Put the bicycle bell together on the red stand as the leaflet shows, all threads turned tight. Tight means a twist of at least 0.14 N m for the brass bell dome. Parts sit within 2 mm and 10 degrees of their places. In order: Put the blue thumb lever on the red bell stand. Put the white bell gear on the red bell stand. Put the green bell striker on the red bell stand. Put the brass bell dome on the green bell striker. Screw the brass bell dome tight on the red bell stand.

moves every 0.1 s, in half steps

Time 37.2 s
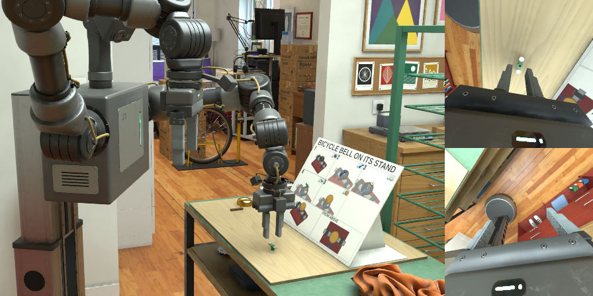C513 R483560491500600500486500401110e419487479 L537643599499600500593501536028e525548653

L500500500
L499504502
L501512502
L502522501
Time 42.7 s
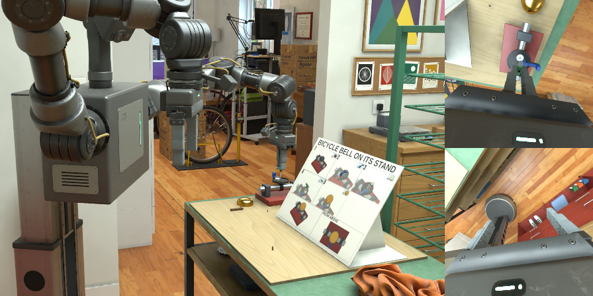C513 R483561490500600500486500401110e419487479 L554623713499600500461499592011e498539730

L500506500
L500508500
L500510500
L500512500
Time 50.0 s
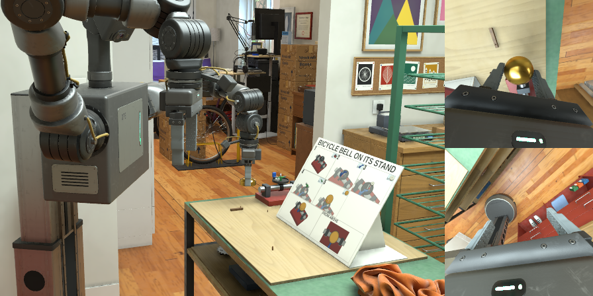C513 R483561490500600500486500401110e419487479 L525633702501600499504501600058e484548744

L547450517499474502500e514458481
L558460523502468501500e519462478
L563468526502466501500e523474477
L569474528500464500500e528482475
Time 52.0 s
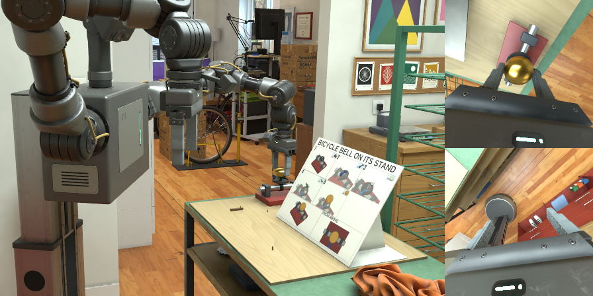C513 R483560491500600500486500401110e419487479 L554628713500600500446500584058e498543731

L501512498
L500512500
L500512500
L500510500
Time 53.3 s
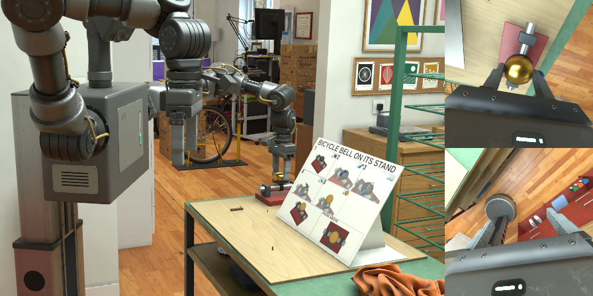C513 R483561490500600500486500401110e419487479 L554632713500600500462500592058e499544731

L500502500500606500500
L500502500500608500500e499484496
L500502500500610500500e501494498
L500500500500610500500
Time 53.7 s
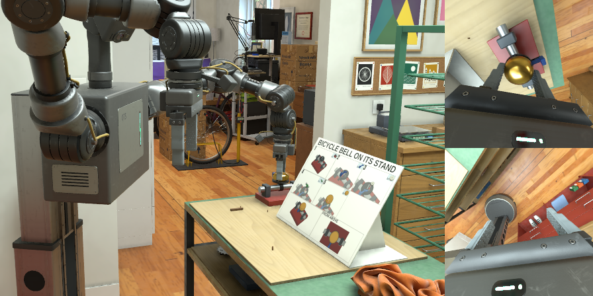C513 R483560490500600500486500401110e419487479 L554632713500600500536500593058e499542730

L500500500500610500500
L500500500500610500500e500502500
L500500500500610500500
L500500500500608500500
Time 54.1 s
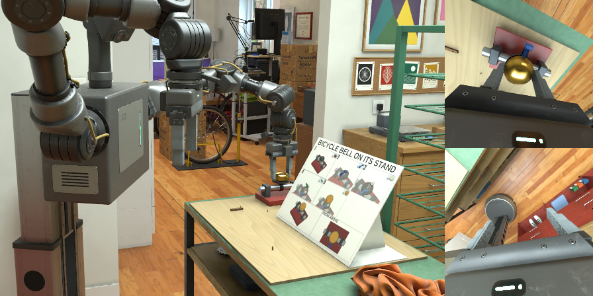C513 R483561490500600500486500401110e419487479 L554632713500600500591500541058e499542730

L500500500500608500500e500500500
L500500500500608500500
L500500500500608500500e499504502
L500500500501610498500
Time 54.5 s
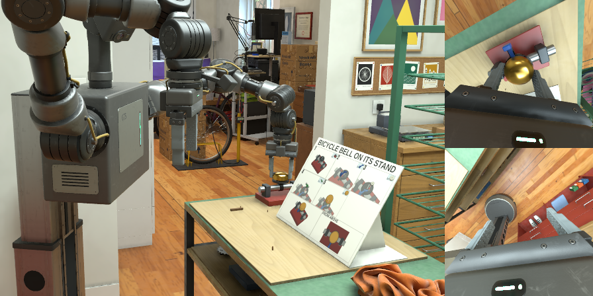C513 R483560490500600500486500401110e419487479 L554632713500600500594500466058e499542730

L500500500501610498500e499502502
L500500500501610498500
L500500500498608499500
L500500500498608499500e499504502
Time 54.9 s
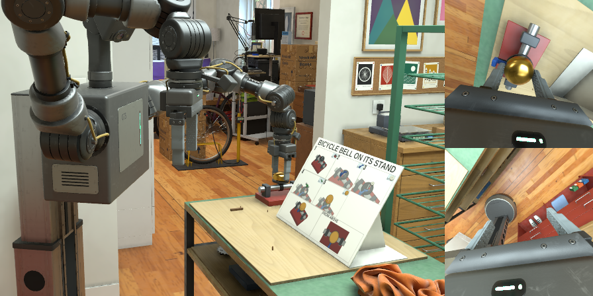C513 R483560490500600500486500401110e419487479 L554632713500600500543500410058e499541730

L500500500501610498500
L500500500501610498500
L500500500500610500500e499504502
L500500500500610500500
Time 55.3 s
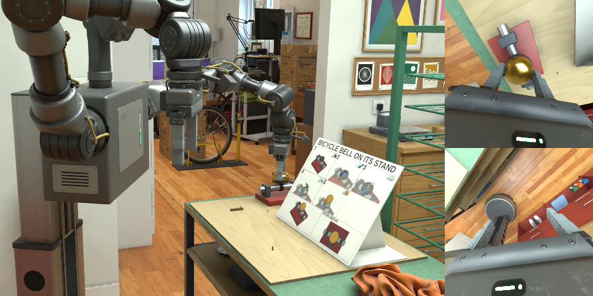C513 R483560490500600500486500401110e419487479 L554632713500600500468500405058e499541730

L501500498500608500500
L501500498500608500500e501498498
L500500500500610500500
L500500500500610500500e499506502
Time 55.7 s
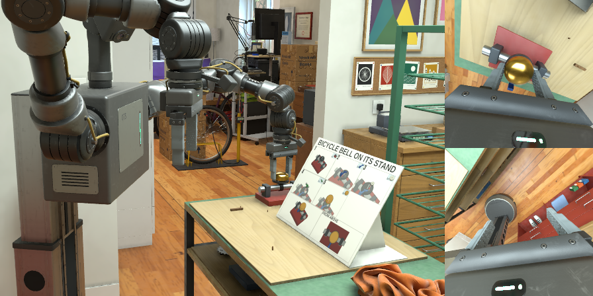C513 R483561491500600500486500401110e419487479 L554632713500600500411500455058e499541730

L500500500500610500500
L500500500500602500500
L500500500501566498500
L500500500500526500500
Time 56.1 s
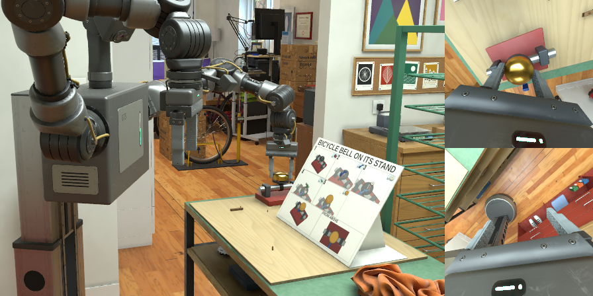C513 R483560490500600500486500401110e419487479 L554632713500600500402500519058e499541730

hold
hold
L501500498500494500510
L500498500500480500506
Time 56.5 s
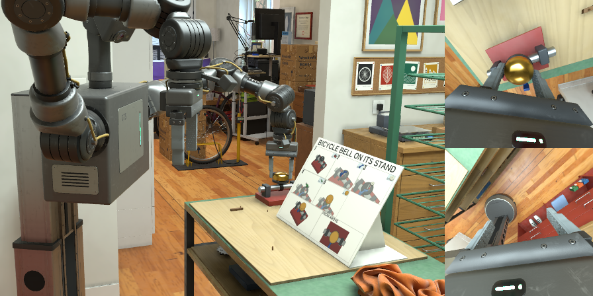C513 R483560490500600500486500401110e419487479 L554632713500600500402500518065e499541730

L500498500500444500500
L500500500500410500500
L500500500500394500500
L498500499500390500500
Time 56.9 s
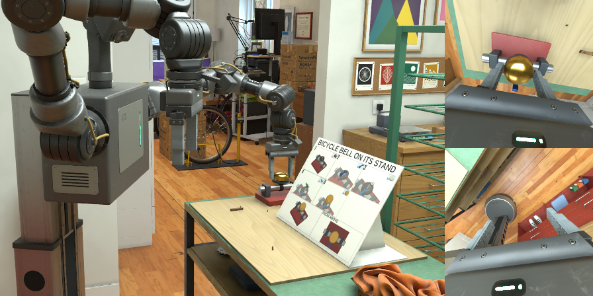C513 R483561490500600500486500401110e419487479 L554632713500600500406500467064e499543731

L500500500500388500500
L500500500500388500500
L500500500500388500500
L500500500500390500500e499504502
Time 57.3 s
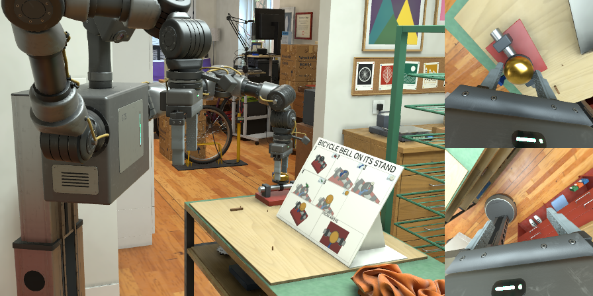C513 R483561490500600500486500401110e419487479 L554632713500600500467500406064e499547732

L500500500500388500500e501492498
L501500498500390500500
L499500498500390500500e500502500
L500500500500388500500e501496498
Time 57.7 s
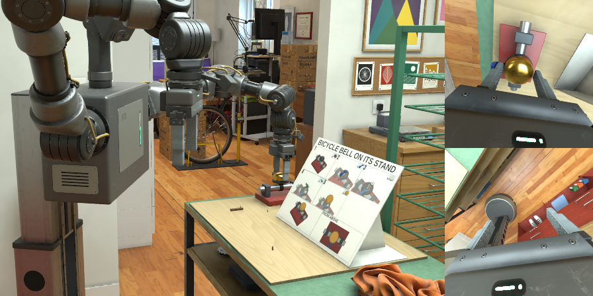C513 R483561490500600500486500401110e419487479 L554632713500600500543500410064e499546732

L499500502500388500500
L500498500500388500500e500500500
L498500499500386500500e500500500
L500498500500388500500
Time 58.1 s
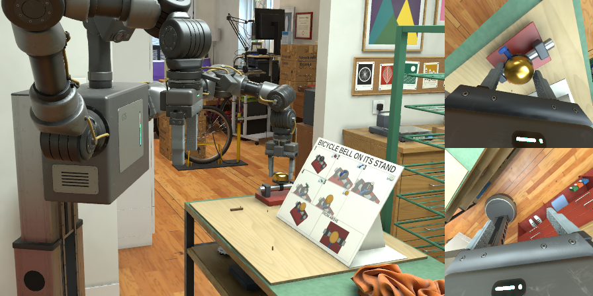C513 R483561490500600500486500401110e419487479 L554632713500600500595500468064e499546731

L500498500500388500500e500500500
L500500500500390500500e501494498
L500500500500390500500
L500500500498388499500e499504502
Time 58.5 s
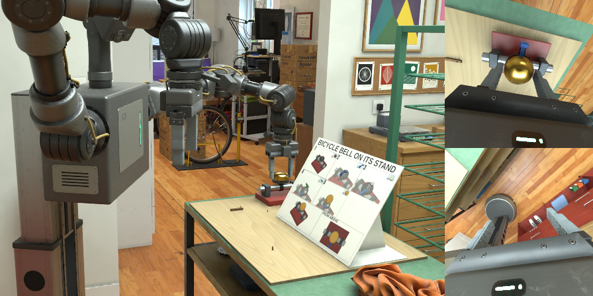C513 R483561490500600500486500401110e419487479 L554632713500600500590500544064e499546731

L498500499498388499500e500498500
L498500499500388500500
L500500500500388500500e500502500
L500500500500388500500e501496498
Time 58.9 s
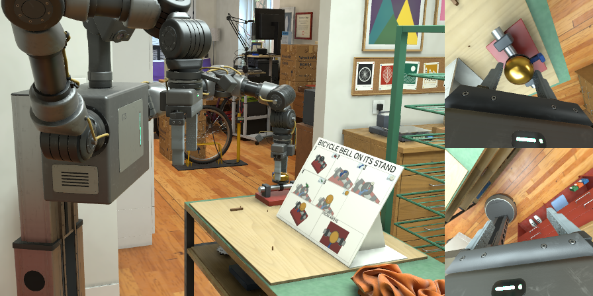C513 R483561490500600500486500401110e419487479 L554632713500600500531500595064e499546732

L500500500500390500500
L500498500500398500500
L500500500498432499500
L500500500498472499500
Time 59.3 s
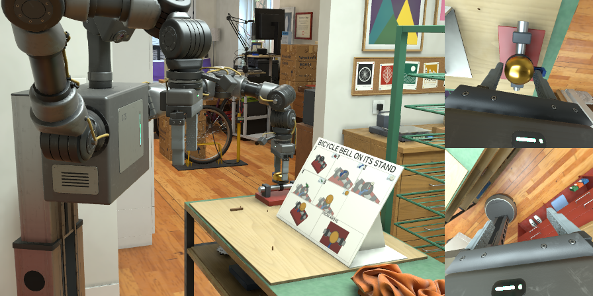C513 R483561490500600500486500401110e419487479 L554632713500600500473500596064e499547732

hold
hold
hold
hold
L500500500500508500489
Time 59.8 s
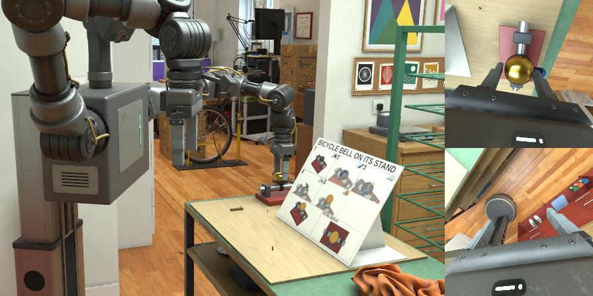C513 R483561490500600500486500401110e419487479 L554632713500600500473500596064e499548732

L500500500502522501500
L500500500502556501500e504484493
L500500500500590500500
L500500500500608500500
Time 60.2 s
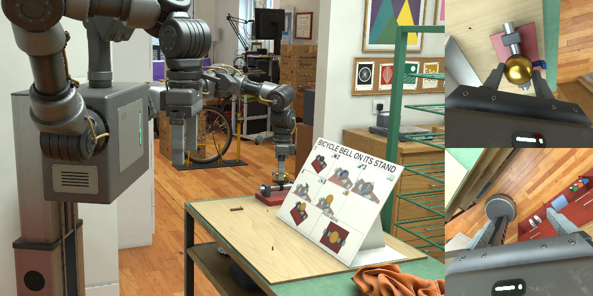C513 R483561490500600500486500401110e419487479 L554632713500600500518500598059e499545731

L500500500500610500500
L500500500500610500500
L500500500500612500500e502482492
L500500500500612500500
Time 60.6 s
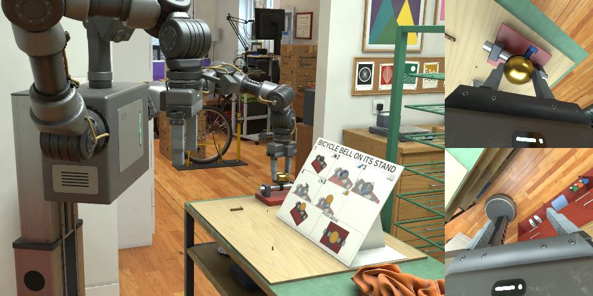C513 R483561490500600500486500401110e419487479 L554632713500600500582500557059e499543731

L500500500500612500500
L500500500500612500500
L500500500500612500500e500498500
L500500500500610500500
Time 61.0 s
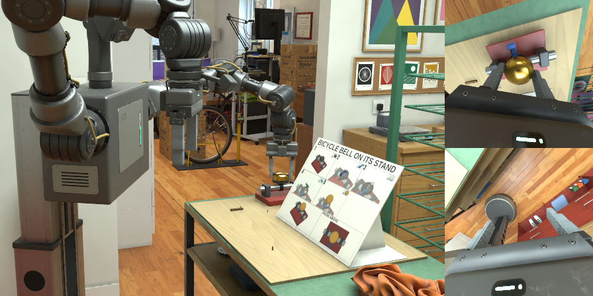C513 R483560490500600500486500401110e419487479 L554632713500600500598500481059e499541730

L500500500500612500500e499504502
L500498500500612500500
L500498500500612500500e499506502
L500498500501612498500
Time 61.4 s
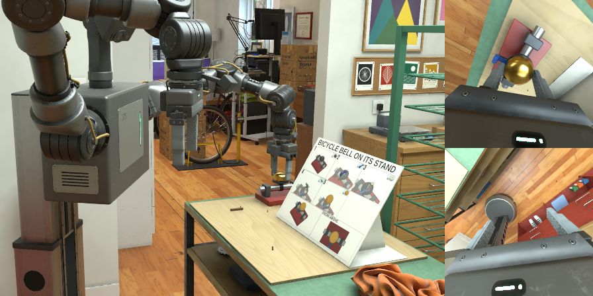C513 R483561490500600500486500401110e419487479 L554632713499600500564500423059e499542730

L500498500501612498500
L500498500500612500500e500500500
L500498500500612500500
L500498500500612500500
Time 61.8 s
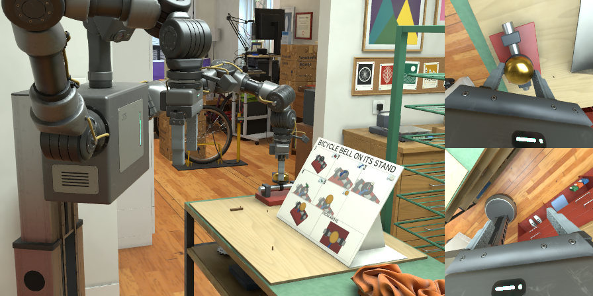C513 R483560490500600500486500401110e419487479 L554632713500600500480500402059e499542730

L500498500500612500500e500500500
L500498500500612500500
L500498500500612500500e499504502
L500498500500612500500
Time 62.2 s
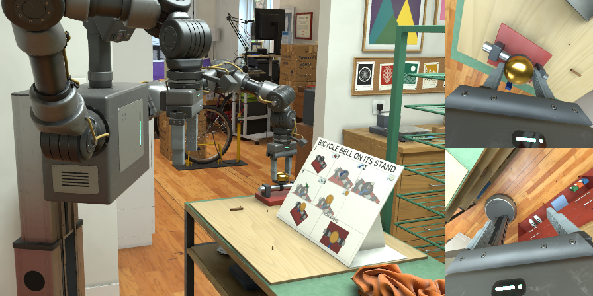C513 R483560490500600500486500401110e419487479 L554632713500600500417500445059e499542730

L500498500498612499500
L500498500500614500500e500500500
L500498500500606500500
L500498500500568500500
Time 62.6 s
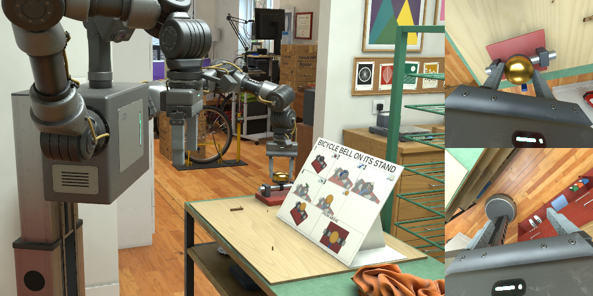C513 R483561490500600500486500401110e419487479 L554632713500600500400500510059e499541730

hold
L500498500500504500500
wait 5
L501496498
hold
hold
L501498498500492500510
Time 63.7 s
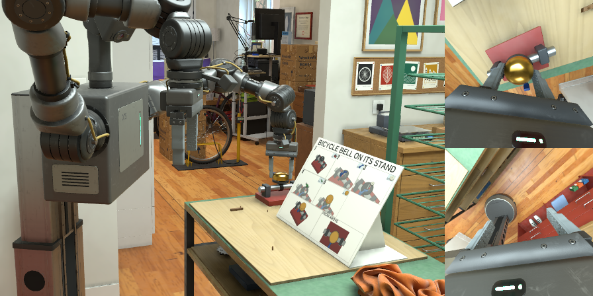C513 R483560491500600500486500401110e419487479 L554632713500600500402500521059e499541730

L500498500500480500505
L500498500500446500500
L498500499500410500500
L498502499500392500500
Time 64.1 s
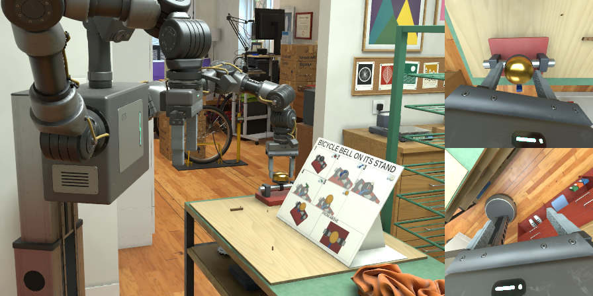C513 R483561490500600500486500401110e419487479 L554632713500600500403500476064e499543730

L499500502500390500500
L499500502500390500500
L500500500500388500500e499506502
L500500500500388500500
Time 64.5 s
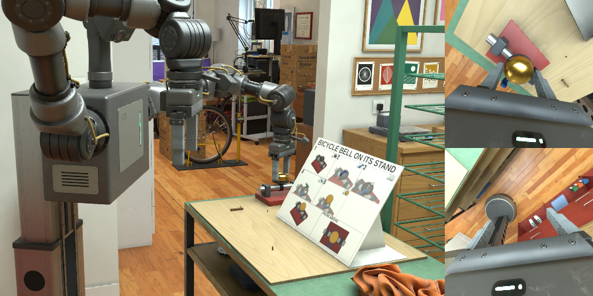C513 R483561490500600500486500401110e419487479 L554632713500600500449500414064e499545731

L501500498500388500500e500500500
L498500499500388500500
L500500500500388500500e500502500
L500500500500388500500e503498497
